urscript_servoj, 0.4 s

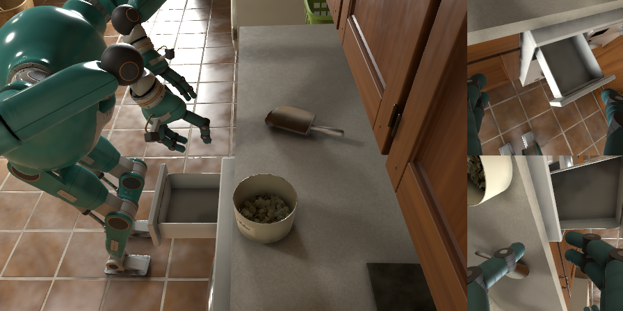R joints 92 115 -44 119 -69 75 44, 464 -355 130, 39 15 -91, -91 18 -36, 46, tips 0 -32 145, 12 31 146, -12 31 146. L joints 139 31 -78 117 -105 71 10, 388 -168 87, 43 -41 -81, -45 -87 20, 126, tips 0 75 145, 12 -74 147, -12 -74 147. Torso joints 371. Camera 594 -953 677, -5 71 -70, 100 3 -5
servoj([1.6100, 2.0123, -0.7667, 2.0760, -1.2012, 1.3031, 0.7748]) # right
rq_move(163) # right
set_thumb([0.000, -0.032, 0.145]) # right
set_index([0.012, 0.031, 0.146]) # right
set_middle([-0.012, 0.031, 0.146]) # right
servoj([2.4308, 0.5456, -1.3614, 2.0416, -1.8311, 1.2445, 0.1749]) # left
rq_move(0) # left
set_thumb([0.000, 0.075, 0.145]) # left
set_index([0.012, -0.074, 0.147]) # left
set_middle([-0.012, -0.074, 0.147]) # left
set_torso([0.371])

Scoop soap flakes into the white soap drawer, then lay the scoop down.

servoj([1.6537, 1.6517, -0.8096, 1.8062, -1.3533, 1.2823, 0.3510]) # right
rq_move(161) # right
set_thumb([0.000, -0.033, 0.145]) # right
set_index([0.012, 0.031, 0.147]) # right
set_middle([-0.012, 0.031, 0.147]) # right
servoj([2.4302, 0.5452, -1.3610, 2.0415, -1.8304, 1.2447, 0.1759]) # left
